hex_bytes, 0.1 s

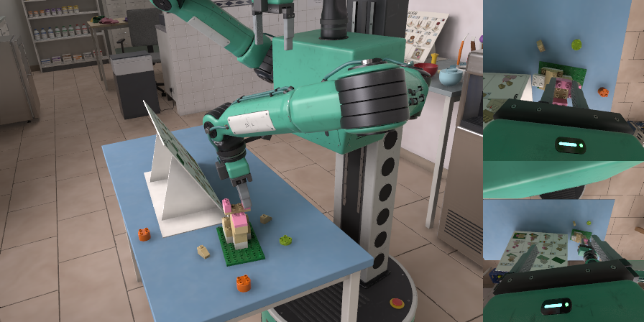R 69 177 1056, 0 100 0, 55 0 -83, 110. L -24 514 863, 17 98 4, 21 0 -98, 30. Base. Camera 645, -3 43 90, 100 6 0

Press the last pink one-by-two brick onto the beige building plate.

7FC8018018008008000007FF8027F48008008009F7800800800
